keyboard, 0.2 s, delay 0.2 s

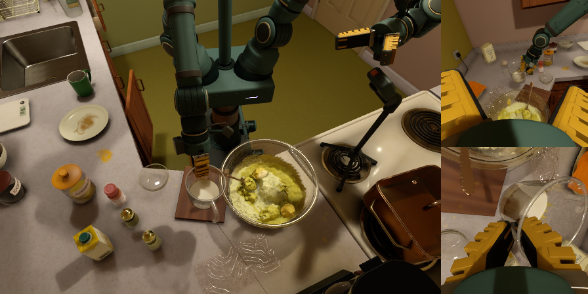R -63 605 338, 5 90 -44, 38 -42 -82, 3. L 300 348 493, -88 12 -46, -41 30 86, 87. Camera 836, -1 83 56, 100 1 0

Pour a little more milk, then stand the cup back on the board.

R> d32 r14 w14 k1 j8 x3
